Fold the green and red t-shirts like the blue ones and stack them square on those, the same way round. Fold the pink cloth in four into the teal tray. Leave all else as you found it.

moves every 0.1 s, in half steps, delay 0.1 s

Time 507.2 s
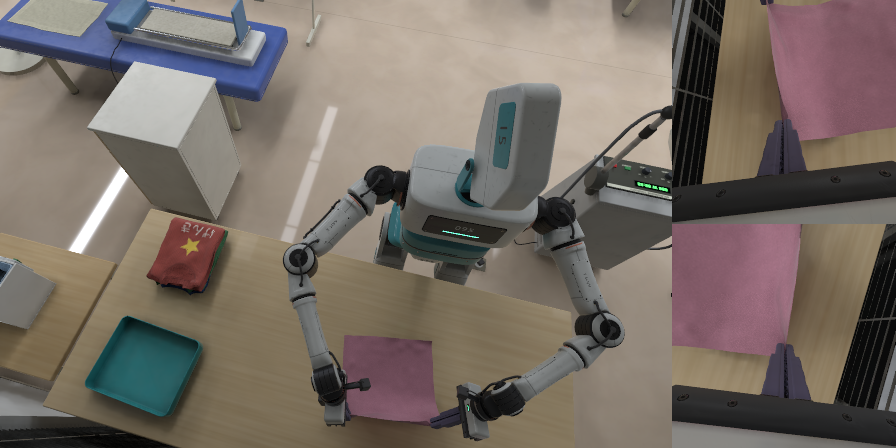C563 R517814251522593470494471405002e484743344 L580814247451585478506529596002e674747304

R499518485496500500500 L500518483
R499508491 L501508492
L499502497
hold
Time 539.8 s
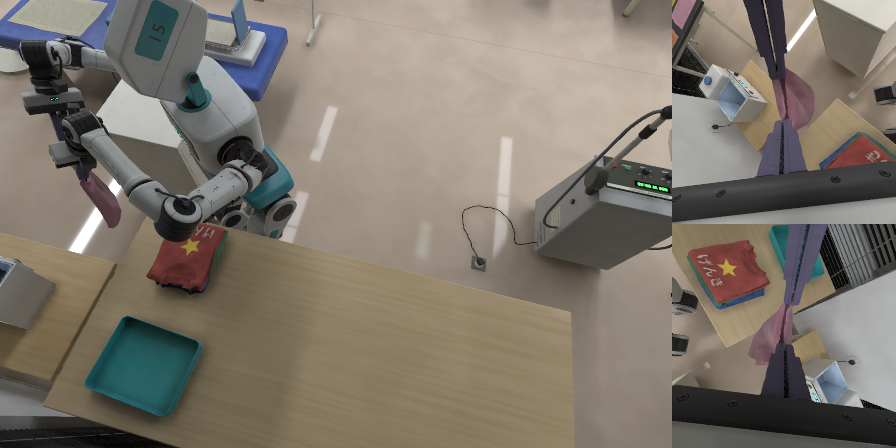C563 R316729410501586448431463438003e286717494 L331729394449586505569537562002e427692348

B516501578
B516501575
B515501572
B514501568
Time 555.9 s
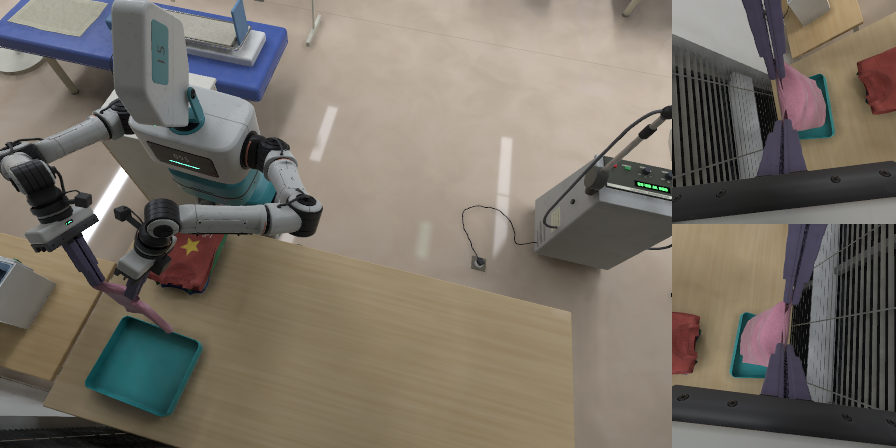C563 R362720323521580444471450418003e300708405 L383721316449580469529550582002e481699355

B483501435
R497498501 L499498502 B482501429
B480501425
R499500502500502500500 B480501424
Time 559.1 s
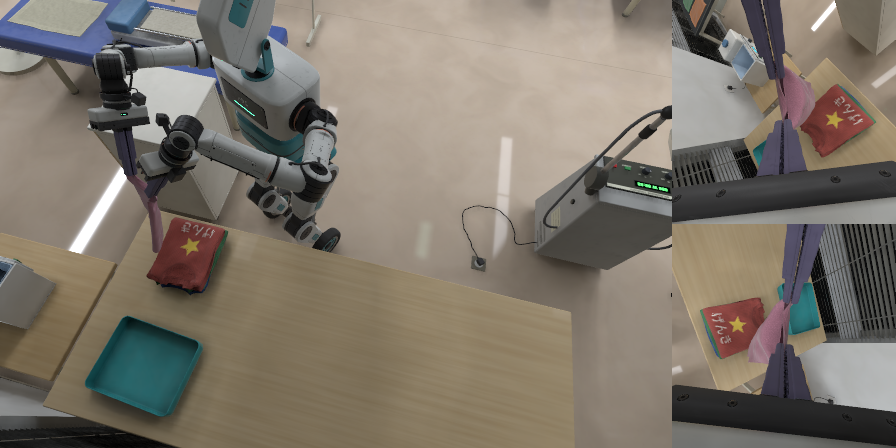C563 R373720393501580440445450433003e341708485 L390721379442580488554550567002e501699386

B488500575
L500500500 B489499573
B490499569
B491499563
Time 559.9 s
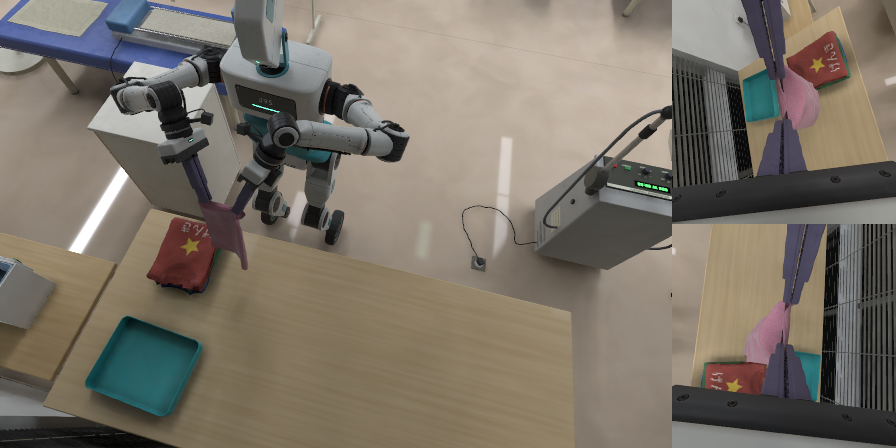C563 R424720377524580445475450417003e359708452 L445720371451580466525550583002e544699416

R496500500 L496500499 B499500508
R494500500
hold
L500500500
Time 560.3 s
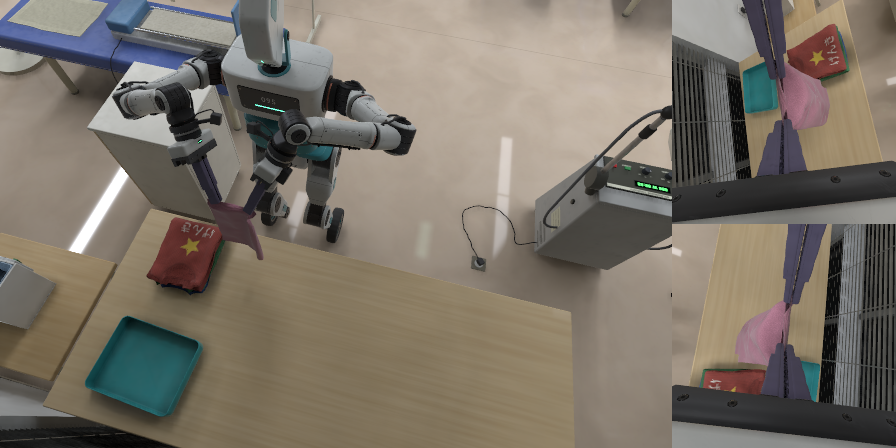C563 R427720377526580445477450416003e359708451 L448720371452580465523550584002e544699417

hold
hold
hold
hold
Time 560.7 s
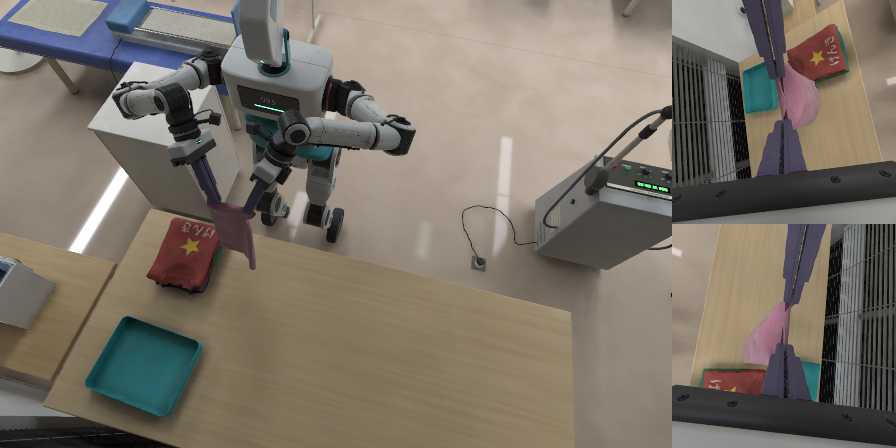C563 R427720377526580445477450416003e359708451 L448720371452580465523550584002e544699417

hold
hold
hold
hold
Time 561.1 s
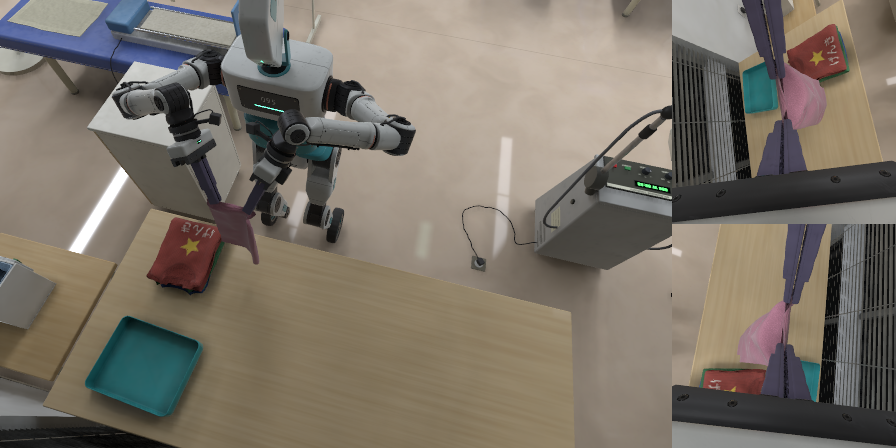C563 R427720377526580445477450416003e359708451 L448720371452580465523550584002e544699417

hold
hold
hold
hold
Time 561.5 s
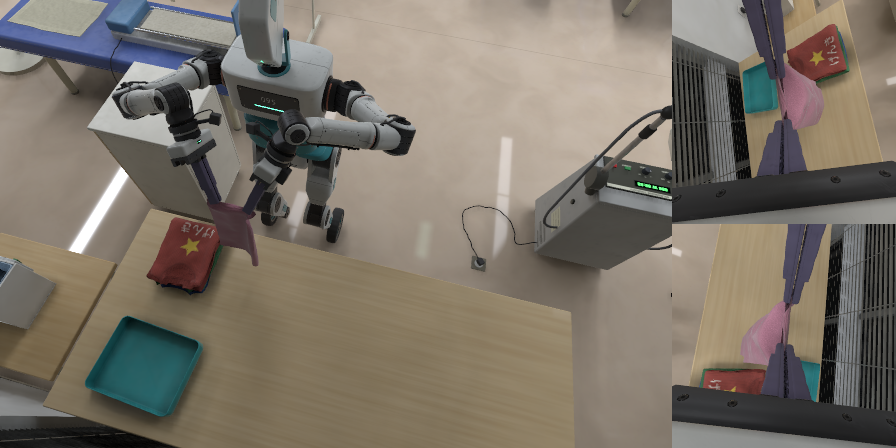C563 R427720377526580445477450416003e359708451 L448720371452580465523550584002e544699417

hold
hold
hold
hold
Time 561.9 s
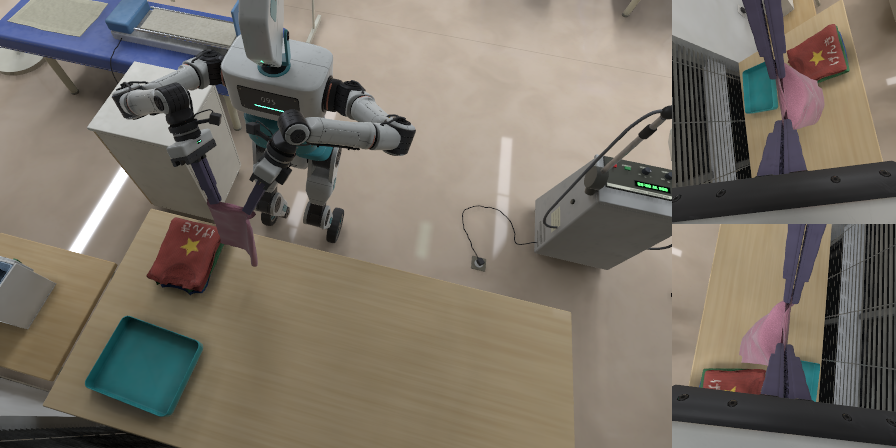C563 R427720377526580445477450416003e359708451 L448720371452580465523550584002e545699417

hold
hold
hold
hold
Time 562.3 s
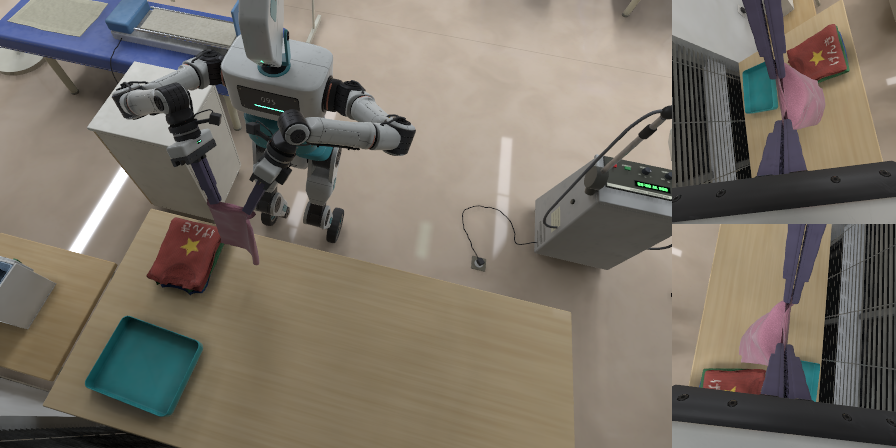C563 R427720377526580445477450416003e359708451 L448720371452580465523550584002e545699417

hold
hold
hold
hold
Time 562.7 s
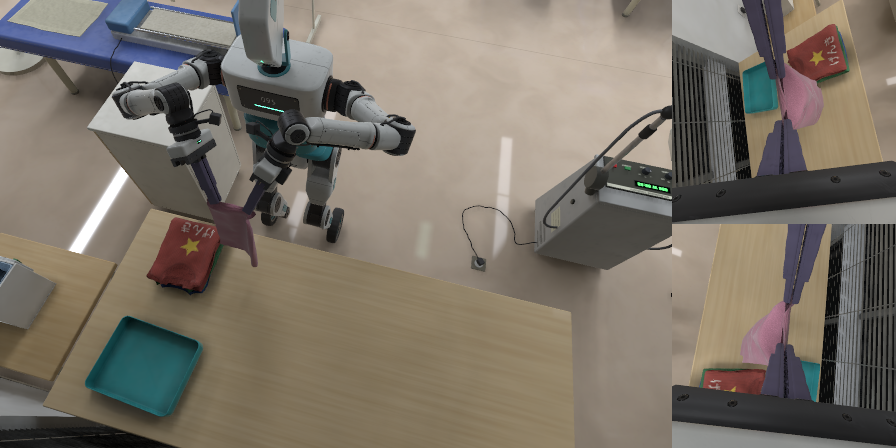C563 R427720377526580445477450416003e359708451 L448720371452580465523550584002e545699417

hold
hold
hold
R499510476 L500510477
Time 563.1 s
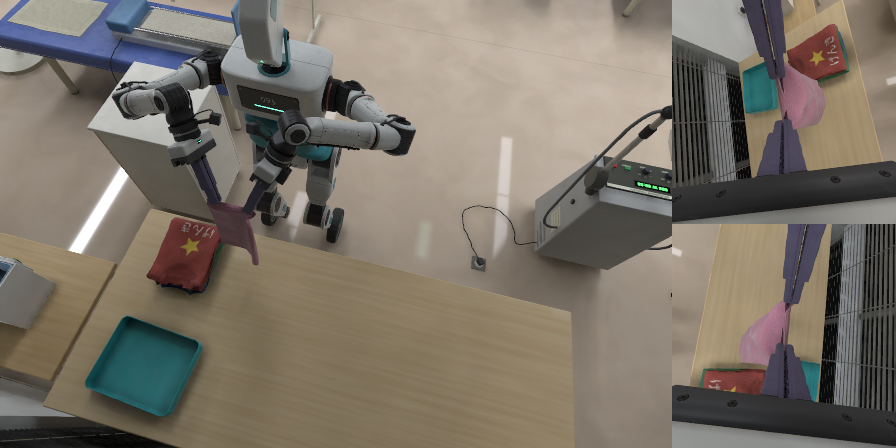C563 R427720377526580445477450416003e359708451 L448720371452580465523550584002e544699417

R498520450497500501500 L498520450497500501500
R497534424495500502500 L497534424495500502500
R498540409491498501500 L497540409490498503500
R499542408490498503500 L499542408490498503500
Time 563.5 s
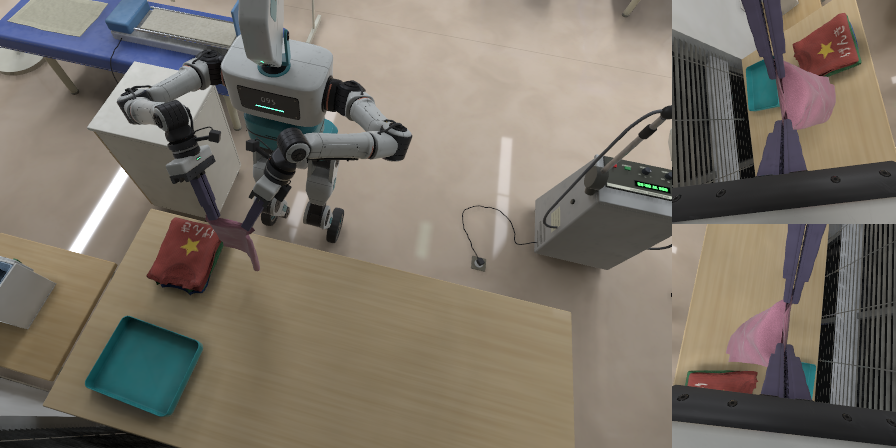C563 R427727362525578443478448418003e364712447 L448727356451579462522553582002e542704414

R498540411490500503500 L499540414490498503500
R499538418490500503500 L499540420491498501500
R499538425490500503500 L498538426491498501500
R498538433490500503500 L499538435490498503500
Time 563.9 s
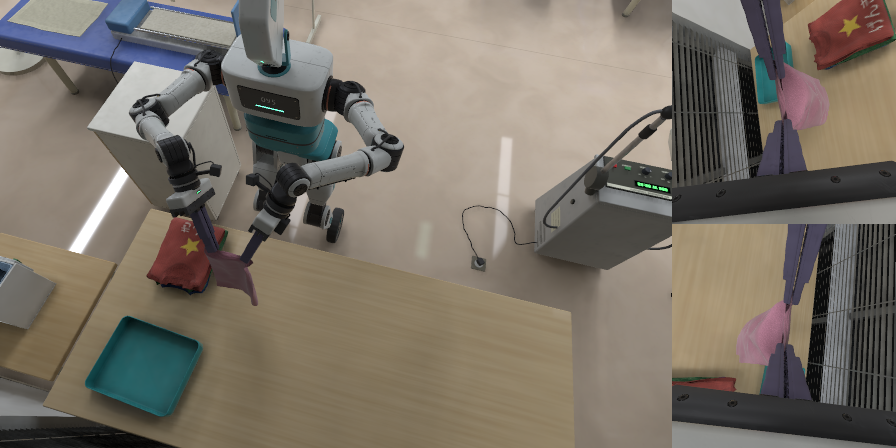C563 R426736344524576439480443421003e372716442 L447736338451576458521558579002e537709410

R500536440491500501500 L501536442492498503500
R499536446491498501500 L501534447492498503500
R499534452490498503500 L501534453490498503500
R500532461490500503500 L499534463490498503500
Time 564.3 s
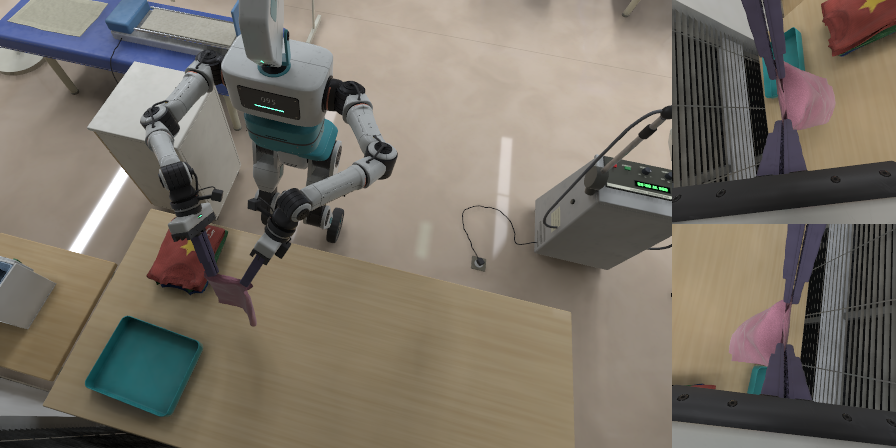C563 R426744332524572435481438424003e378720439 L447744327449572453519563576002e534715408

R501532468490500503500 L499532470491500501500
R501532475491498501500 L501532475493500502500
R499532480491500501500 L501532481492498503500
R498532489493500502500 L501532487492498503500e513512501
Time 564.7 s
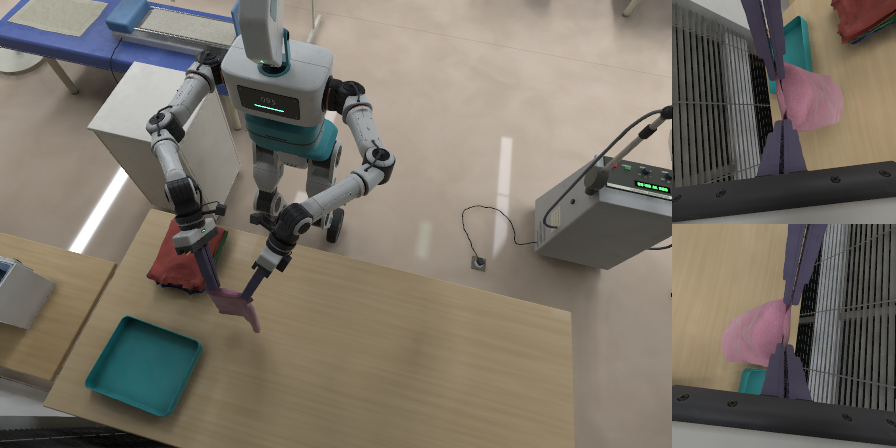C563 R426751326523568430482433428003e379725439 L447751321449568448518567572002e535720408

R501532496495500502500 L500530496495500502500
R503530503 L500528504
R502528511 L504530512
R504524519 L505526519
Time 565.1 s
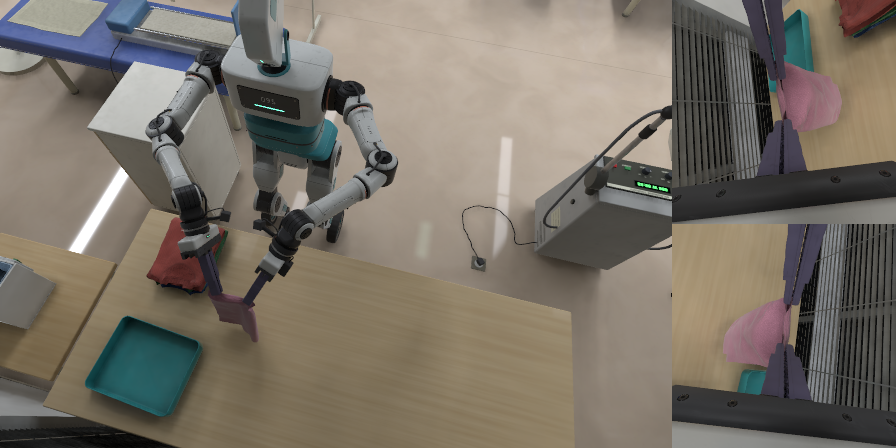C563 R427758327522567429483431430003e376729439 L448758321448567447517569570002e538722408

R506522528503498499500 L507522526503500499500
R509520538504500500500 L509520538505500498500
R510518547504500500500 L512518547505500498500
R512518552504500500500 L512516552504500500500
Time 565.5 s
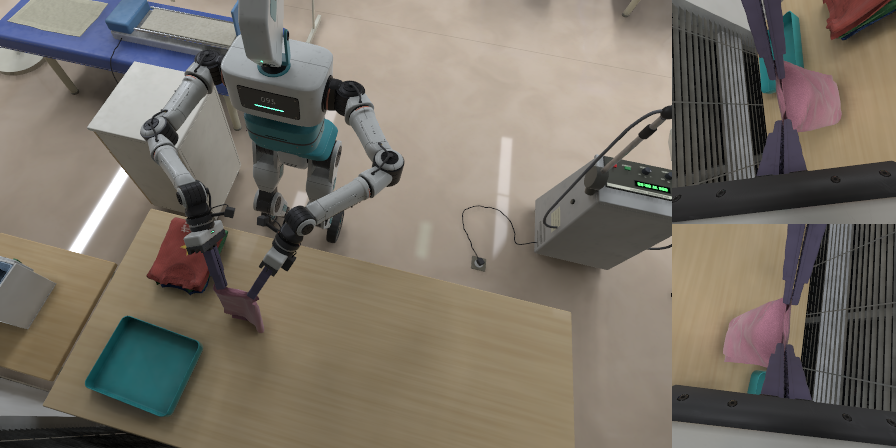C563 R428762334523568430483432429003e370731441 L449762329449569448518567572002e543723410

R512520552505500498500 L512518552504500500500
R511522549507500498500 L513522550507500498500
R512524547507498498500 L512524547507500498500
R513526546507498498500 L510528547507500498500
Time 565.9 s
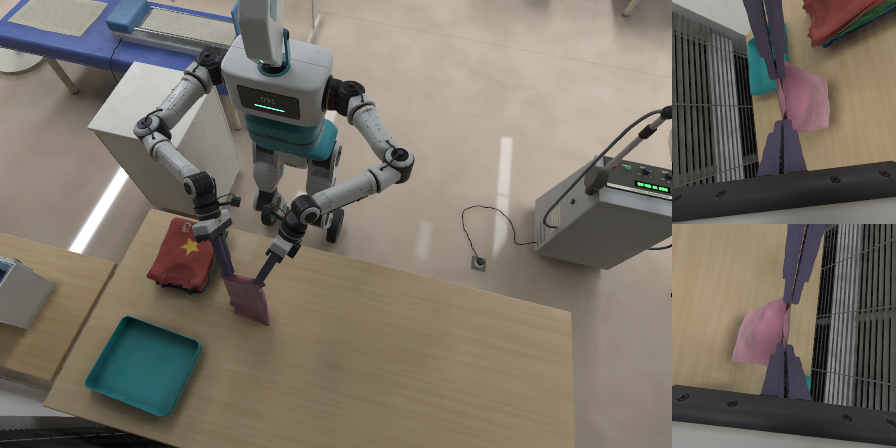C563 R431767345524570433482435426003e364734444 L452767340449571451518564574002e550724413

R513530546506500500500 L513530546505500498500
R513532546504500500500 L513532546505500498500
R512534547504500500500 L510532547504502500500e523502513
R510536547504500500500 L510536547
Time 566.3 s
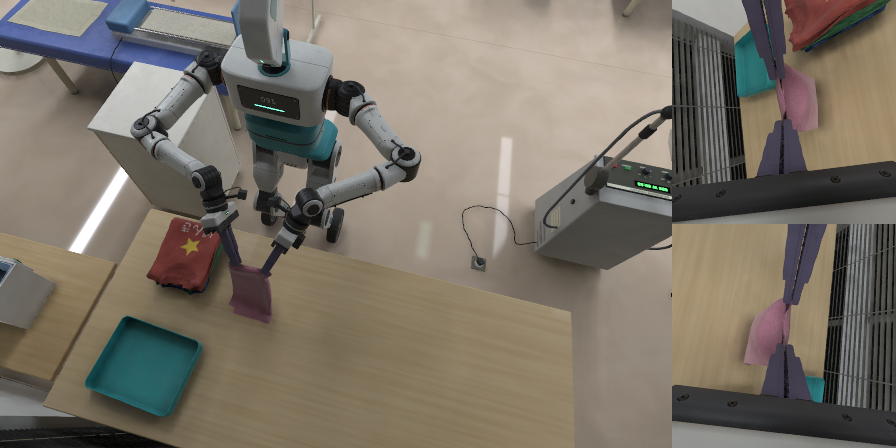C563 R434773355524572435481438424003e360737447 L455774350450573453519562577002e556725415

R510540547 L512538547503500499500
R513542546503500499500 L512542547504500500500
R512544547 L511544545
R510546547504500500500 L510546547503500499500
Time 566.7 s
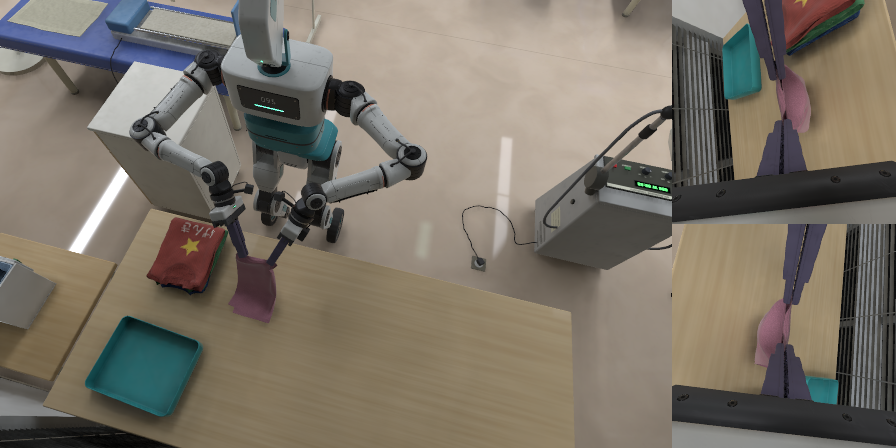C563 R436782366525573437481439423003e357742449 L457782361450574455519560578002e561728419

R511546545 L510546547503500499500
R511544543 L511546543503500499500
R511544543502498501500 L511546543
R510544540504498500500 L509544542503500499500
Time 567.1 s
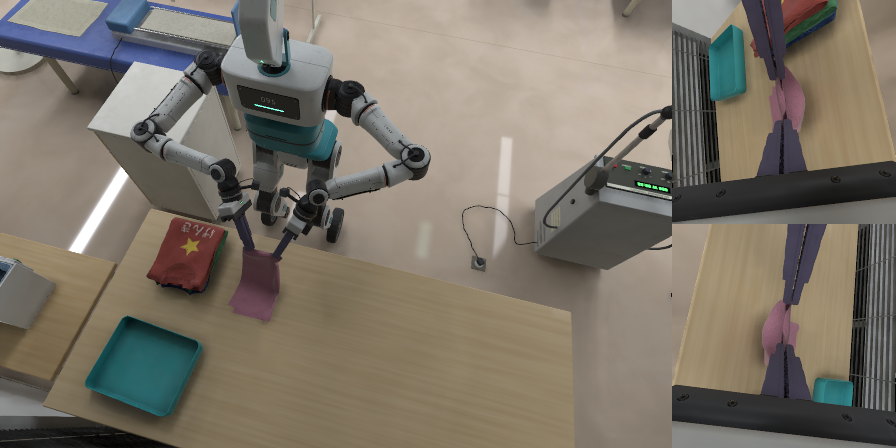C563 R439792375525574438481441422003e355748452 L459792370451575456519559578002e564732421

R510544540 L510542540504500500500
R508546540503500499500 L509544538
R509544538503500499500 L509544538503500499500
R509544538 L509544538503500499500e508512507
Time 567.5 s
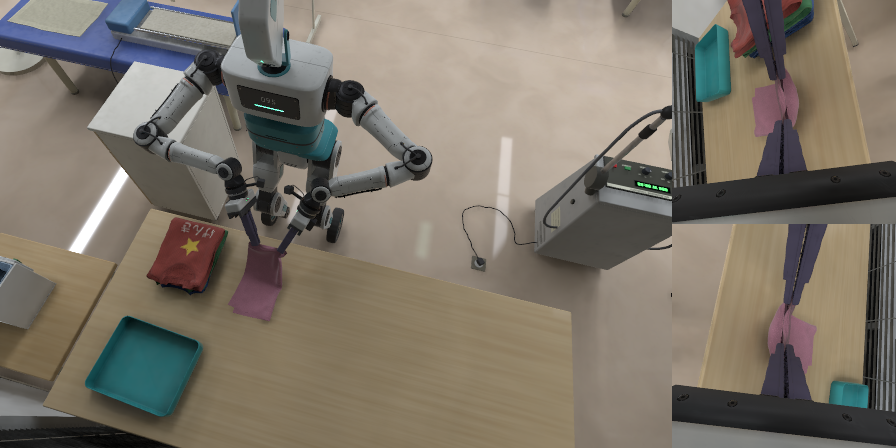C563 R441803385526576440481443420003e354753454 L462803380451576457520557580002e567737423

R510544536504500500500 L510544536504500500500
R510544536 L510544536
R510542536 L510542536503500499500
R508540535503500499500 L508540535503500499500
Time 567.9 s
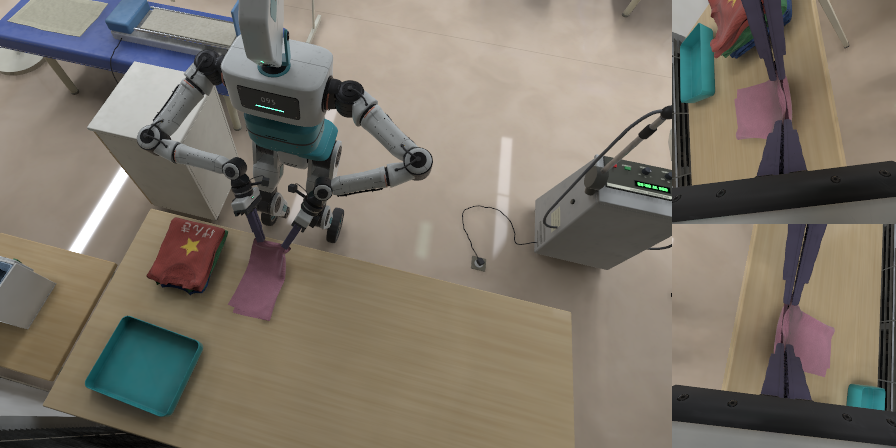C563 R443812392526576441480444419003e354760457 L463811387451577459520556581002e568740425

R508538535504500500500 L508538535
R509536533504500500500 L508536535504500500500
R509534533504500500500 L509536533
R508534535504500500500 L509534533504500500500
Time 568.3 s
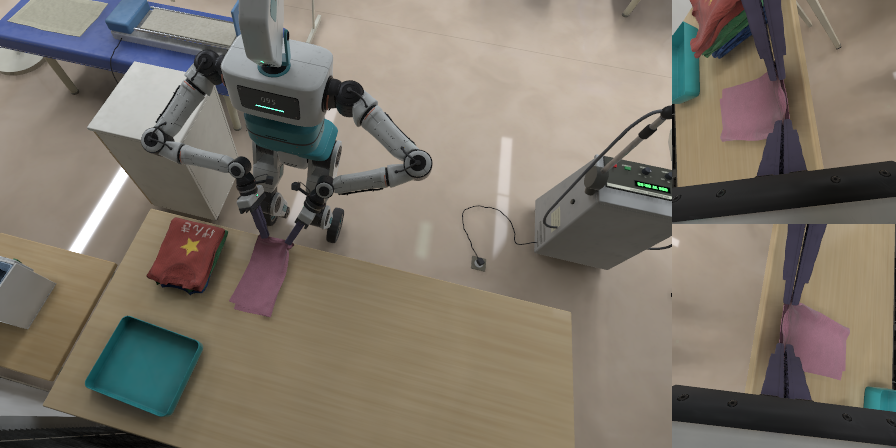C563 R444819399526578443480447418003e355765459 L465820394452578461520554582002e569744427

R508532535504500500500 L509532533505500498500
R509530533 L509530533
R507528531504500500500 L507528533504500500500
R505522526 L507522526e501502503
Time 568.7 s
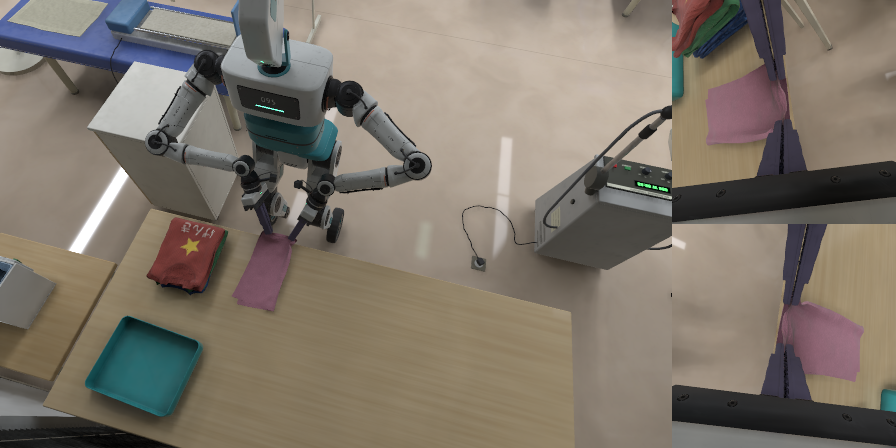C563 R446826407527579445480449416003e355769462 L467826402452580463520551584002e570748429

R504514517503500499500 L504514519503500499500e500502500
R503508510 L501508509e500504500
L501504503
hold
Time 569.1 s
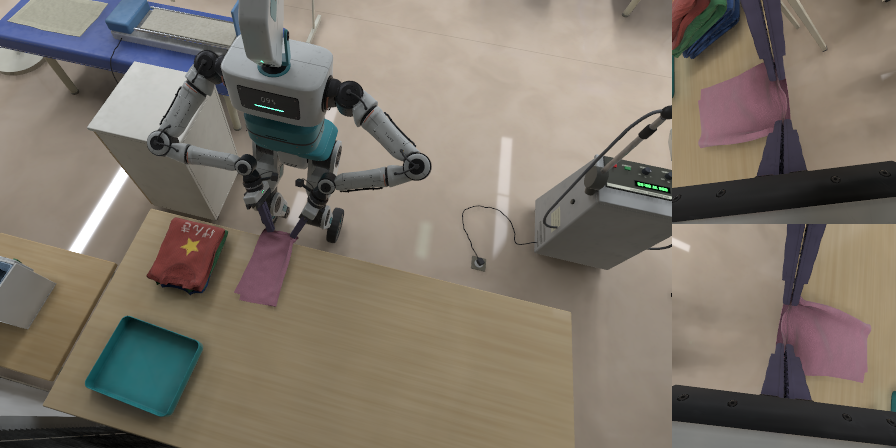C563 R447828409527580446479450416003e356771463 L467828404453580464521550584002e570748429

hold
R498500499500500500510 L500500500500500500510
R500500500500500500505 L500500500500500500505
R500500500500500500513 L502500501500500500513
R501500503 L501498503
R500498504500500500505 L500496504502500501513
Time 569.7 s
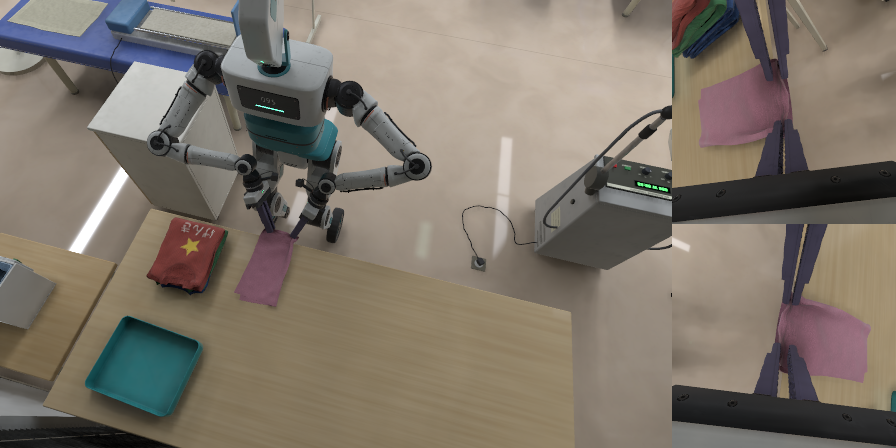C563 R447828409527580446479450416005e356771463 L468828404452580464521550584004e570748429

R499494508503498499500 L503492508
R498490512503498497514 L506490511504500501514
R495482518503498497500 L511484515506502502500
R496478522504500495500 L515478517506502502500
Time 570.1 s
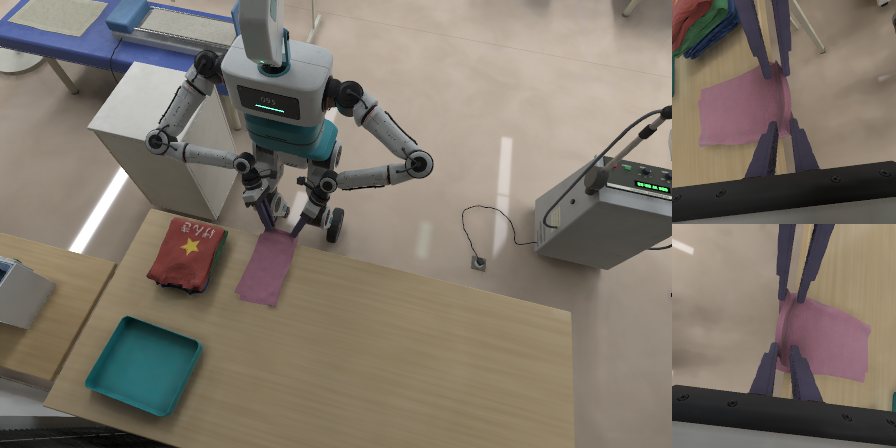C563 R446825413529580448480452415019e353769464 L470825407451581467521548585020e573746431

R493474519504500495500 L517476513506502502500
R492474514506498496503 L514474508506502500500
R492470503506498496500 L510470497508502501500
R490464494507498494500 L505464491508502501504
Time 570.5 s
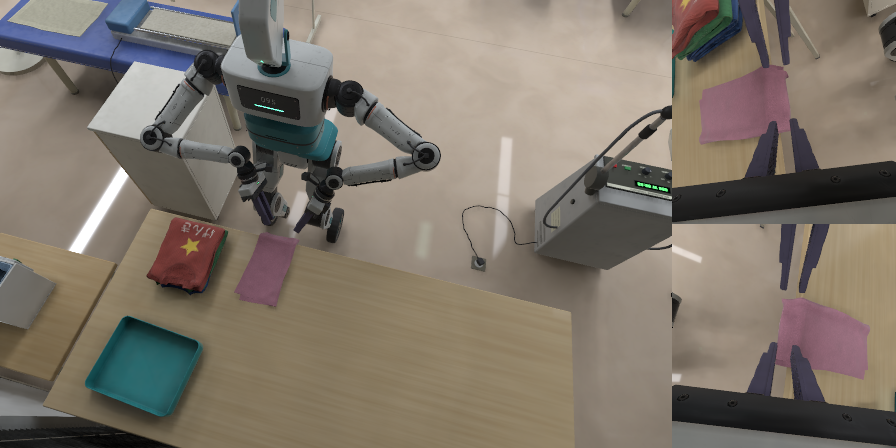C563 R445820415532581451479456413022e350766465 L472820408450582471521544587020e577741435

R488460487508498495500 L505460481508500501500
R484456479508498497500e485458490 L503456475508500501500
R489462479506498496500e488462491 L500462477508502501500
R492470482503500497503 L499472480506502500500
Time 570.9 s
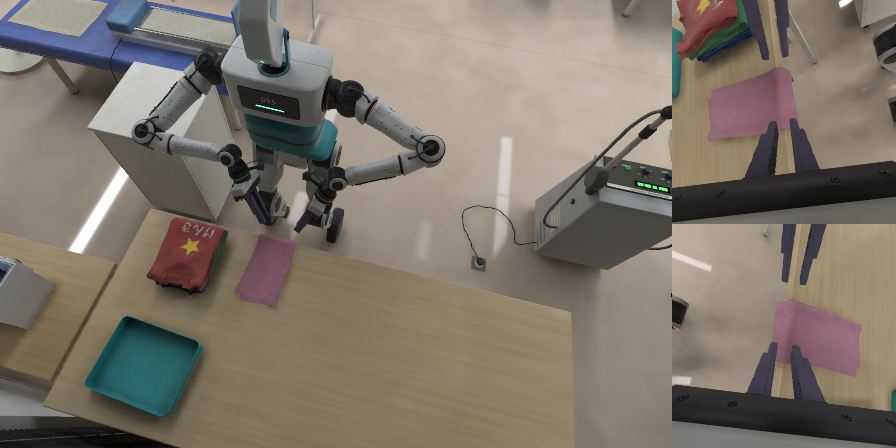C563 R442811411536582456478461410022e346758464 L473811404449583476522539590024e578736436

R494486489503500499500 L498484489
R497496497
hold
hold
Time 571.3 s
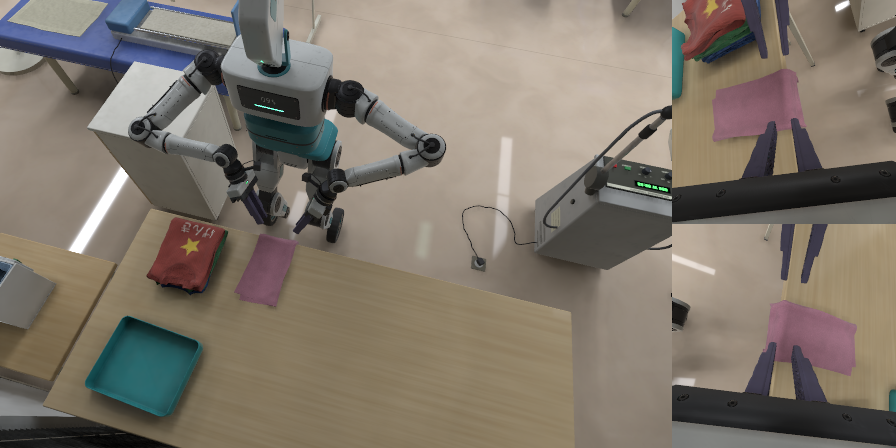C563 R441809410536583457478463410025e346757463 L473809402449583478522538590024e578736435

hold
hold
hold
hold
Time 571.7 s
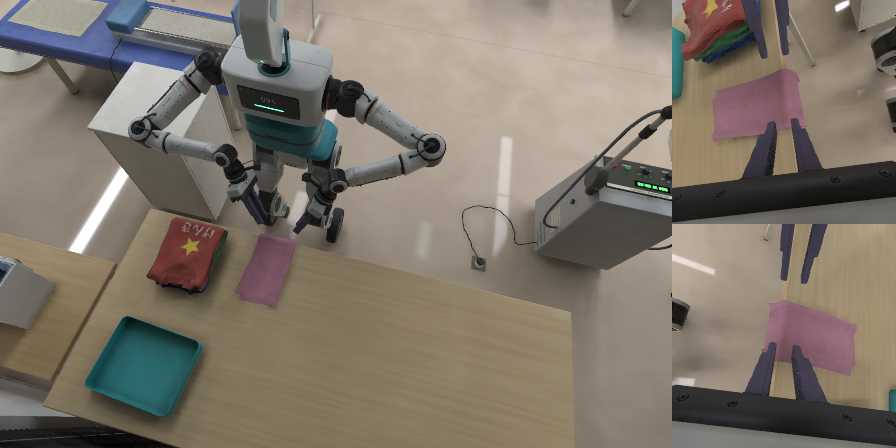C563 R441809410536583457478463410025e346757463 L473809402449583478522538590024e578736435

hold
L497498492497506497500
L492498482494512493500
L485496473489520489500
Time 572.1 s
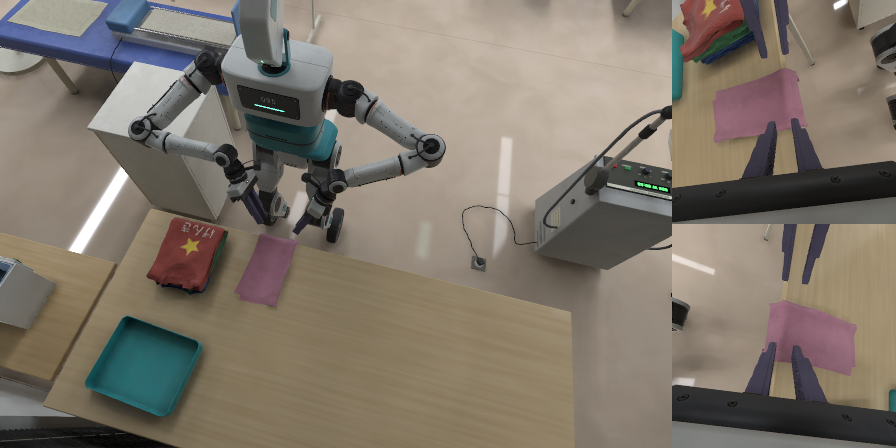C563 R441809410536583457478463410025e346757463 L472809400450584478527539588024e576735434

L479496464486526486500e465484459
L476496463487528484500e460482454
L476496463485528483500
L476498463485528483500
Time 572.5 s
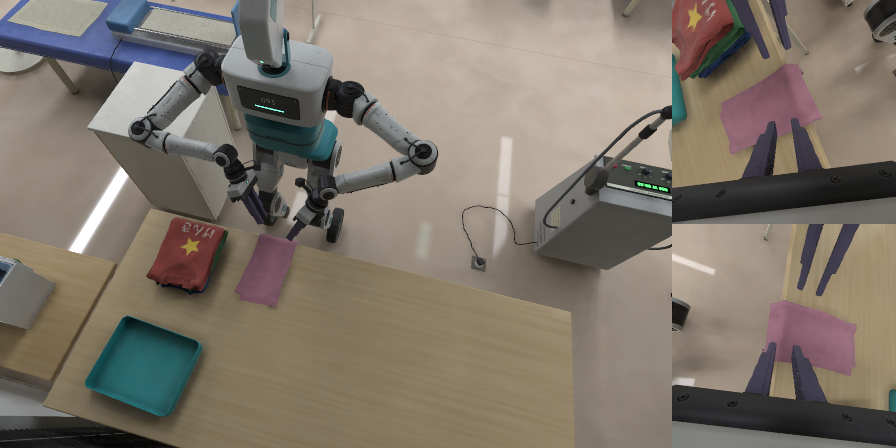C563 R441809410536583457478463410025e346757463 L467808393456587479549543576024e568733425

L474498462484528485500
L473498464484528485500
L473498464484528485500
L473500464485528483500
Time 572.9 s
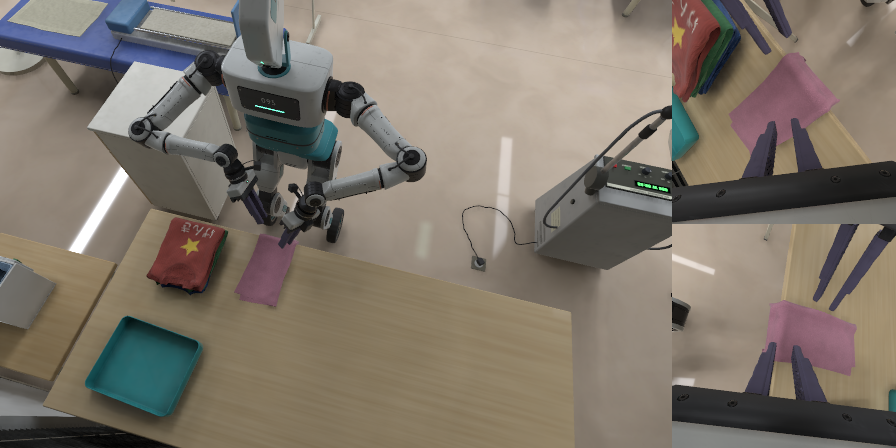C563 R441809410536583457478463410025e346757463 L461808385461589478568544558024e559731417

L471500463485528483500
L469500464484526485500
L471500465486526486503
L471500465487528484500
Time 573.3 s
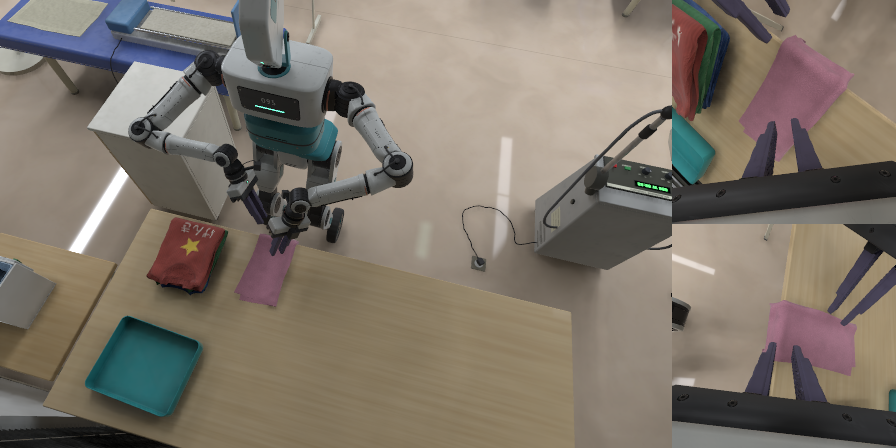C563 R441809410536583457478463410025e346757463 L455808377467591475583540537024e548729411

L468500466485528483500
L466502466484528485500
L466502466484528485500
L465506467484528485500
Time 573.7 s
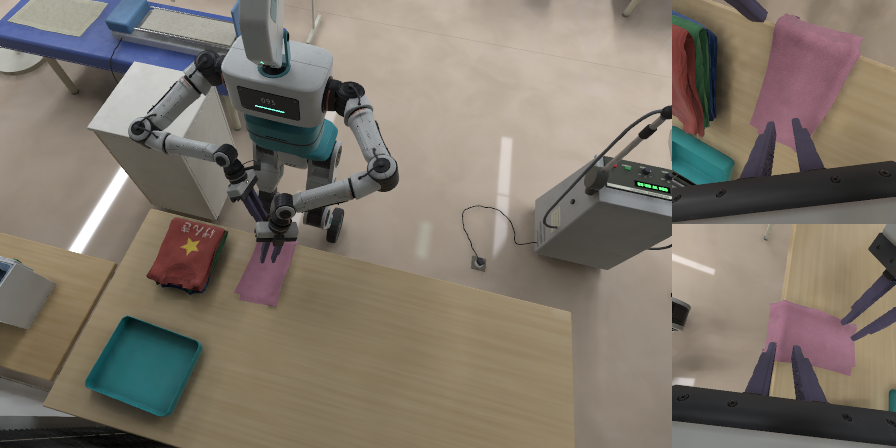C563 R441809410536583457478463410025e346757463 L447808369472592472594532514027e537728407

L464510467484528485500
L463516469484528485500e444498489
L461520468485528483500
L458524469485526483500
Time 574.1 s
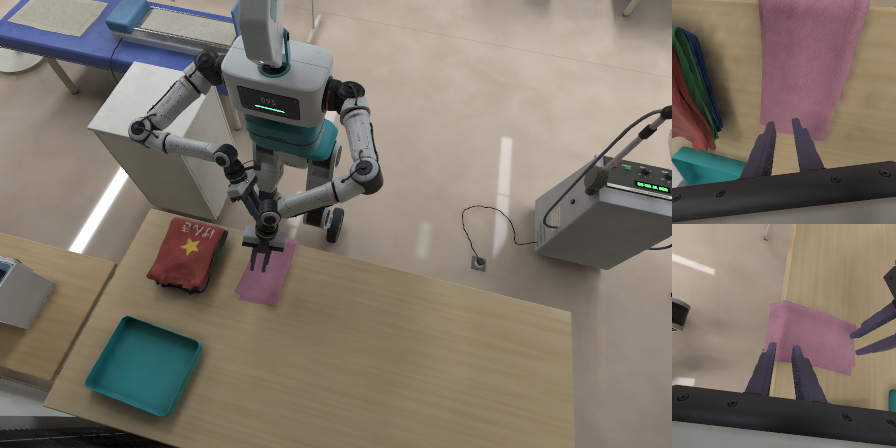C563 R441809410536583457478463410025e346757463 L439811362477592467597521490027e524728405

L456526470484526485500
L456526470484528485500
L456528470484528485500
L454530469484528485500
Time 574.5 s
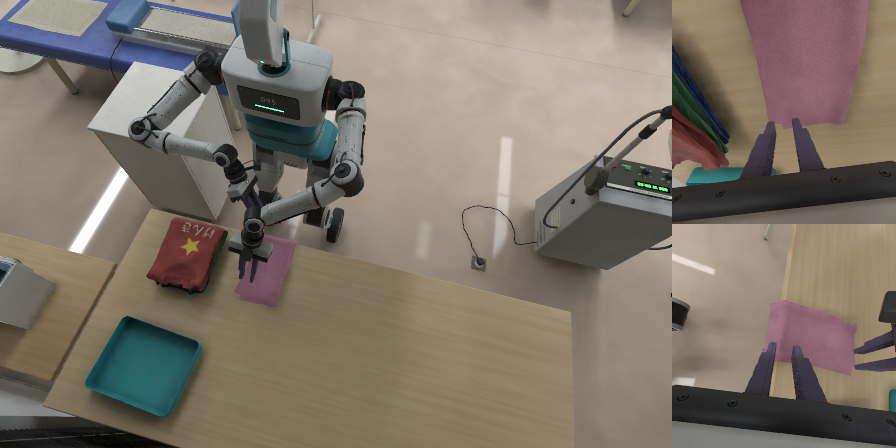C563 R441809410536583457478463410025e346757463 L430818356480590462595507468027e510732404

L453530471486528486500
L461526479489522489500
L472518483490516492500
L486508491
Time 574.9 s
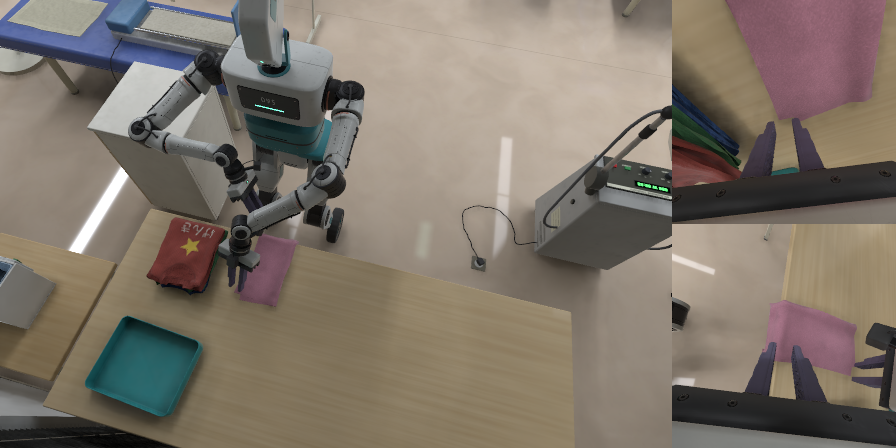C563 R441809410536583457478463410025e346757463 L421823351481588457588496452027e499737406

L497502497498502499500
L500500500
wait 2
L502502501
L502506501
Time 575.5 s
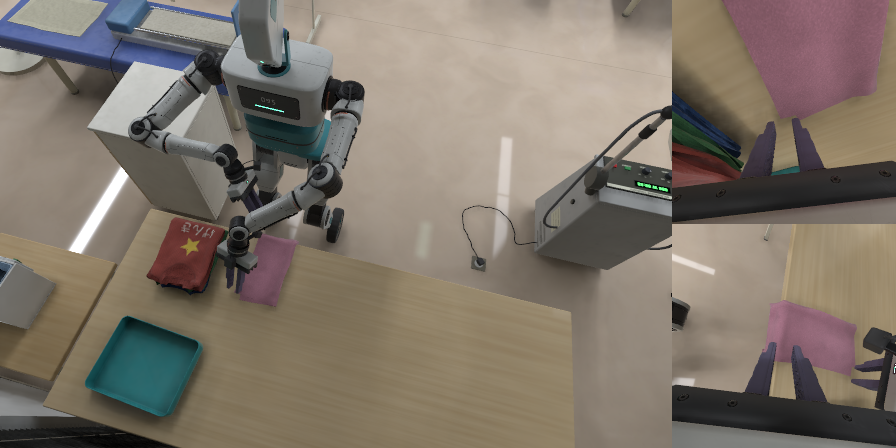C563 R441809410536583457478463410025e346757463 L421824350481588457587495452027e498737407

L501512503
L501516503
L503518503
L503516503
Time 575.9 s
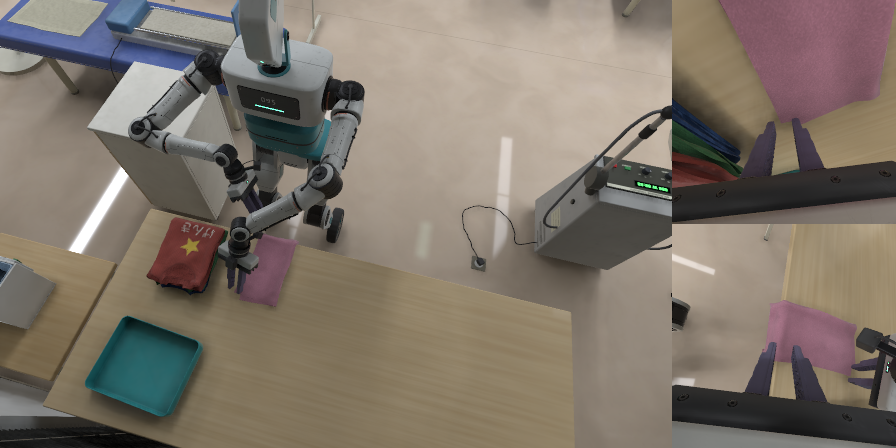C563 R441809410536583457478463410025e346757463 L421827351481588457587495452027e498739407

L504514501
L502510501500500500496
L503504499
L504502500500500500491
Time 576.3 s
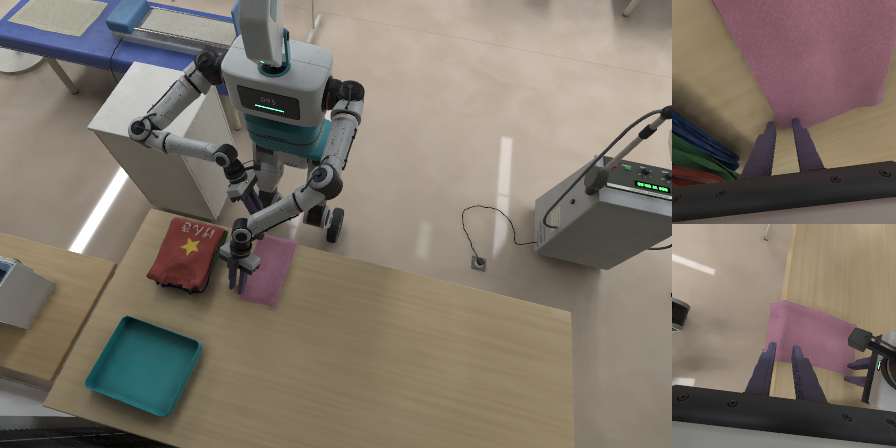C563 R441809410536583457478463410025e346757463 L422829351481588457587495452026e498740407

L505502498
L506502496500500500485
L505502498
L505502498500500500495
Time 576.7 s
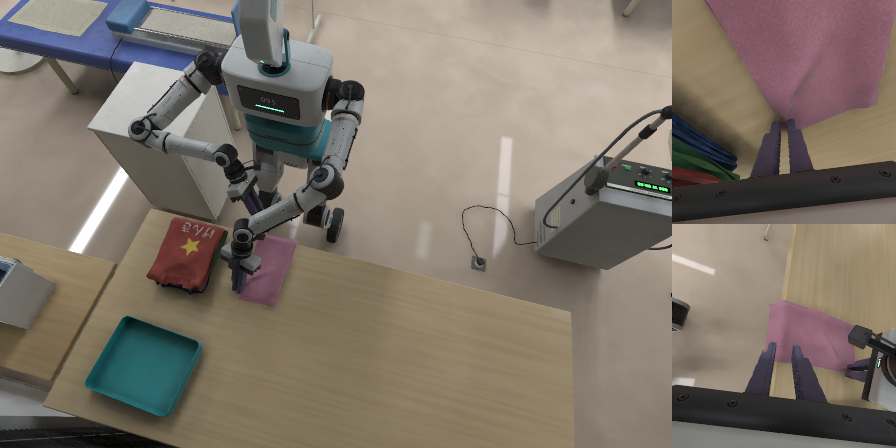C563 R441809410536583457478463410025e346757463 L423829351481588456587495452012e499739406

L506502496
L506502496500500500495
L506502496
L505502498
